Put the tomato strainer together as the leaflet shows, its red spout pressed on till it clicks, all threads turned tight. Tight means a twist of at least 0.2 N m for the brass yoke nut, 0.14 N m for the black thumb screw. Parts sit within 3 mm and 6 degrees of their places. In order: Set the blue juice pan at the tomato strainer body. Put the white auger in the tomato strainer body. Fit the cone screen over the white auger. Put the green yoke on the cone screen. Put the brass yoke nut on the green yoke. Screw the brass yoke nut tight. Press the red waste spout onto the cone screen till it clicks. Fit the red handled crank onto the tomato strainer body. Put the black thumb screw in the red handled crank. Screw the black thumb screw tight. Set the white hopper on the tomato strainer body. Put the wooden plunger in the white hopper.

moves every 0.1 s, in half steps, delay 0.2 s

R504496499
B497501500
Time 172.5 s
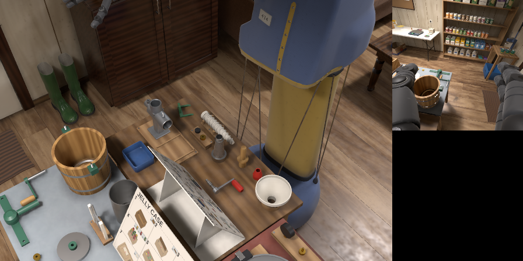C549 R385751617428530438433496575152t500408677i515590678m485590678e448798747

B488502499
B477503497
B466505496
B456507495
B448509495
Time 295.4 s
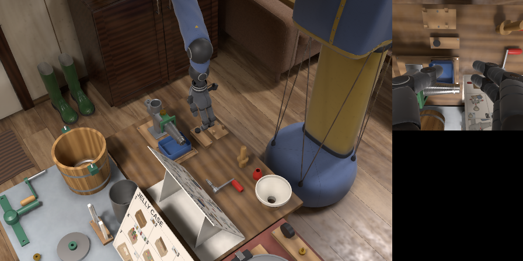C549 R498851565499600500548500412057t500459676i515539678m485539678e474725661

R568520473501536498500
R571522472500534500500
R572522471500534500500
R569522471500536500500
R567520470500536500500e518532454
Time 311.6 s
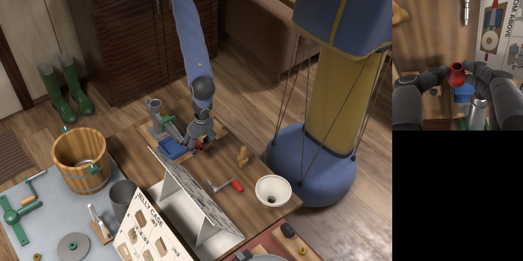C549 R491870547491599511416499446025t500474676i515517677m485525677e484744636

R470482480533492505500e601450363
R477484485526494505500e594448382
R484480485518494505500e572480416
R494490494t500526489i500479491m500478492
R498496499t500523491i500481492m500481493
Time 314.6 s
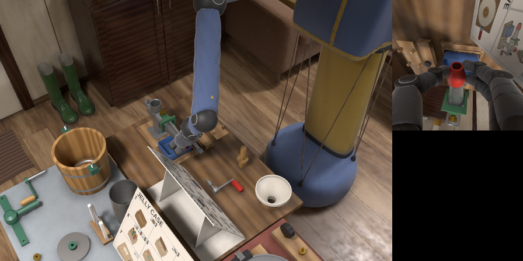C549 R478867548485590542418512444026t500473676i515517677m485525677e507735606

R498498506
R503498499
R505498496
R507498493
R507498493
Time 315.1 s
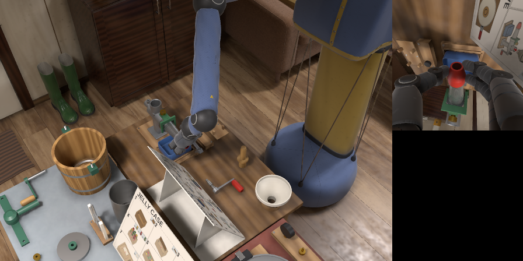C549 R478867547485590542418512445025t500473676i515517677m485525677e508735605

R509498494t500524490i500481493m500482494
Rt500523491i500482493
Rt500526489i500480492m500480493
Rt500529487i500477490m500477492
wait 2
R510496499
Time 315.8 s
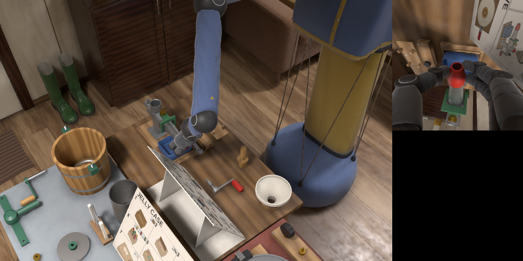C549 R478867547485589542417512445025t500474676i515517677m485525677e509736604

R512496503
R511496505
R510498507
R510498507
hold
hold
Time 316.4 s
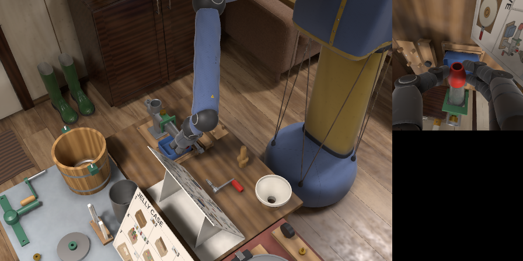C549 R479867548484590542418512444025t500475675i515518678m485526678e507734606

Rt500520492i500482493m500481494
Rt500507498i500493498m500493498
Rt500499500i500501500m500501500
Rt500498500i500501500m500501500
Rt500496500i500502500m500502500
Rt500495500i500502499m500502500
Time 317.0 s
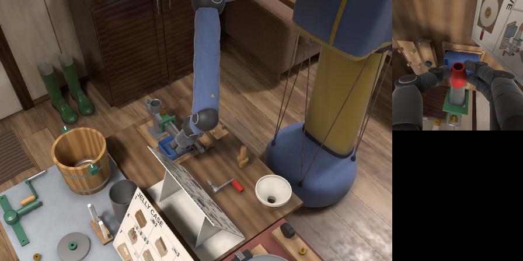C549 R479867548484590542418512444030t500474675i515522678m485530678e507734606

Rt500490501i500515499m500508500
Rt500493501i500517499m500508500
R502498501t500495501i500513500m500507500
Ri500503500m500501500
Rm500497500
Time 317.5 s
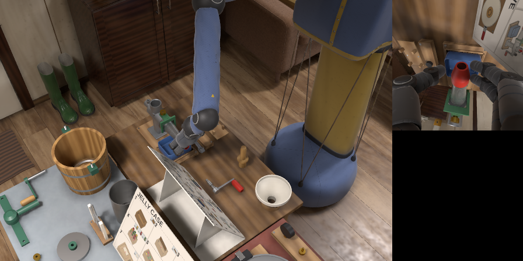C549 R479867549485590542418512445052t500464676i515538678m485539678e507735606

Rt500499500i500498500
hold
hold
R507476490t500502500m500499500e513492487
R511456479t500505499i500497500m500496499e518480483
R522452469497500501500t500500501i500499500m500499500e527468477
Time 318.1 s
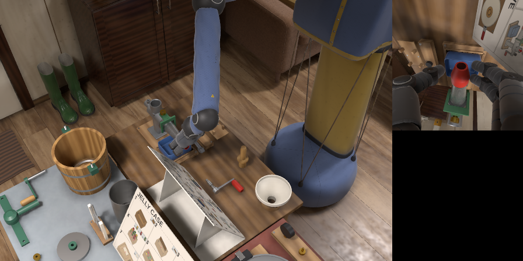C549 R479867548485590542418512445051t500463677i515537678m485537678e507733605

R535466465494500498500t500498500e526470479
R557490461489500495500e515484488
R575518458483500493500
R585534458480500494500
R588536457478500493500e475538520
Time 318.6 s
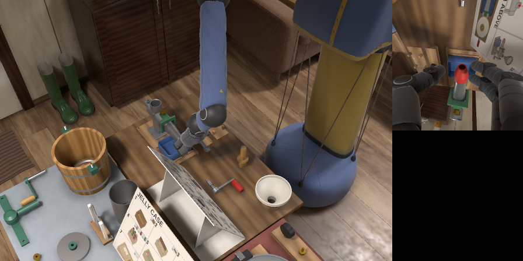C549 R489860539487592536418510444050t500463676i515535678m485535678e510726603

R588536457477500492500e475540520
R587538459478500490500e480534516
R589538458478500490500e490532508
R588538460478500493500e485552512
R586534460478500493500e485554512
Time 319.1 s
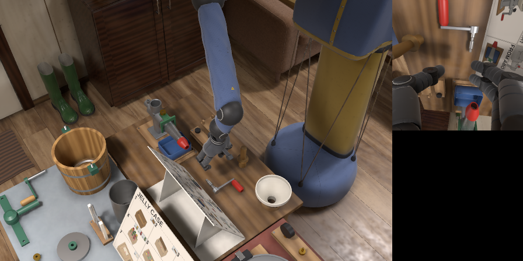C549 R512871527493598518419505442050t500463676i515535678m485535678e506733607

R581532464479500491500e485562512
R562522471484500495500e489560517
R541518481489500495500e491550513
R521510490
R509502497
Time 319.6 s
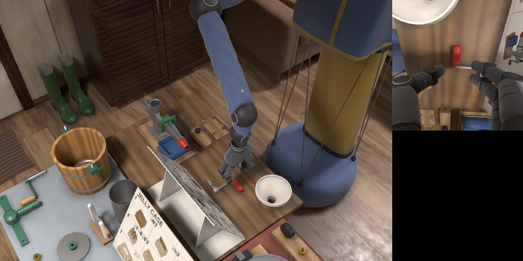C549 R532879517499600502419500442050t500463676i515535678m485535678e503746610

hold
hold
R500526500
R501554498497498501500
R501566498
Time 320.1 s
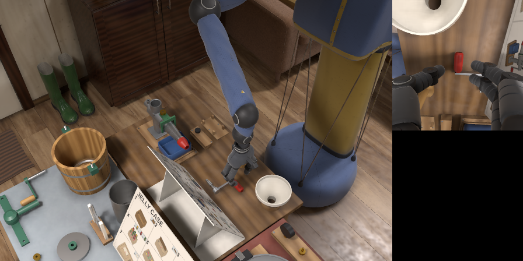C549 R533880516500600500419500442050t500463676i515535678m485535678e503749610

R501562498e509574501
R503550499e506580509
R502534501e504566512
R502514501e504536505
Re503518502
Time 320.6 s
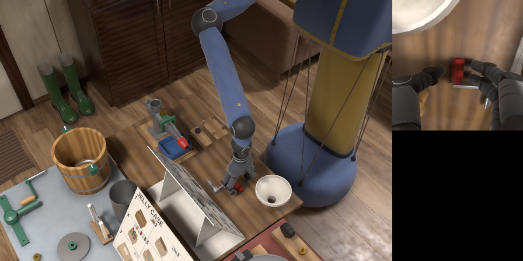C549 R533896516500600499419500441050t500463676i515535678m485535678e505765611

R503498499
hold
hold
hold
Rt500505500i500496500m500495500
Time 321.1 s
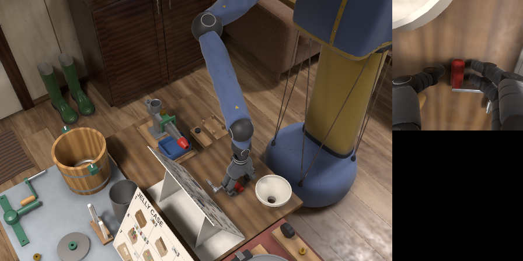C549 R533898516500600499419499441050t500463676i515535678m485535678e505767612

hold
Rt500505500i500496500m500495500
Rt500505500i500496500m500495500
Rt500505500i500496500m500495500
Rt500504500i500496500m500495500
Rt500504500i500496500m500495500
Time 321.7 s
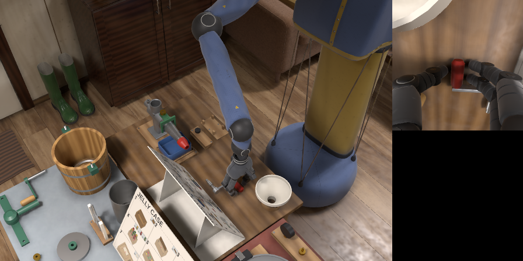C549 R533898516500600499419499441035t500471676i515529678m485528678e505767612

Rt500504500i500496500m500495500
Rt500504500i500496500m500495500
Rt500504500i500496500m500495500
Rt500504500i500496500m500499500
Rt500499500i500496501
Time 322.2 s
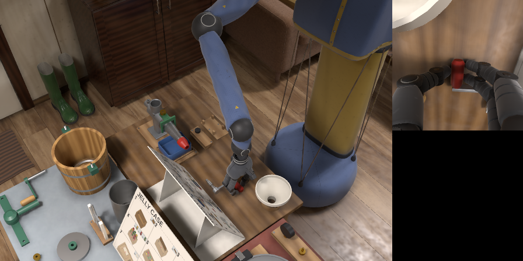C549 R533898516500600499419499441024t500476677i515524678m485522678e505767612

Rt500501499i500501500m500498499
Rt500512496i500493498m500489497
Rt500524490i500484493m500481493
Rt500530486i500477491m500476490
R502484501m500476490
R498462503500498500500i500478491
